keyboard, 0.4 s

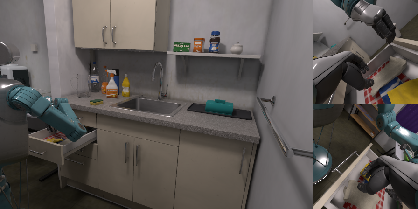R -689 536 1235, 12 99 -5, -92 13 37, 28, tips 15 26 124, 21 68 125, 4 69 125. L -698 555 1379, 20 98 -8, -91 21 36, 29, tips 15 -25 124, 21 -69 125, 4 -69 125. Base. Camera 706, 1 25 97, 100 -5 0

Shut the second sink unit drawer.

R> d1 r4 s3 j1 L> a2 r8 s2 i1 j2
